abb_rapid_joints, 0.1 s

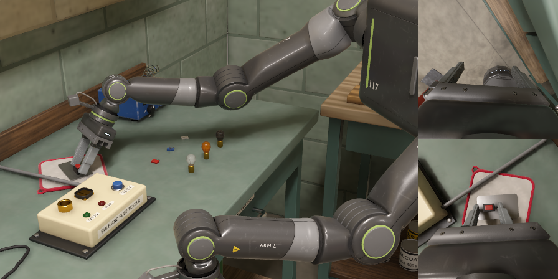R joints 51 23 46 32 -67 -21, 780 -336 928, 53 14 -84, 26 -97 0, 42. L joints 44 9 59 11 -102 6, 641 234 852, 0 0 -100, 0 -100 0, 110. Torso joints 755. Camera 837 962 1576, -26 -87 -42, -95 30 -2
T_ROB_R: MoveAbsJ [51.3,23.4,45.6,31.7,-67.1,-21.1], vmax, fine, tool0;
T_ROB_R: g_MoveTo 41.8;
T_ROB_L: MoveAbsJ [44.1,9.0,58.7,10.6,-101.6,6.0], vmax, fine, tool0;
T_ROB_L: g_MoveTo 110.0;
Set_torso [755.5];

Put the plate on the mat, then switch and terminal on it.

T_ROB_R: MoveAbsJ [51.4,24.1,48.5,31.7,-69.9,-19.9], vmax, fine, tool0;
T_ROB_L: MoveAbsJ [44.0,9.0,58.8,10.6,-101.7,6.0], vmax, fine, tool0;
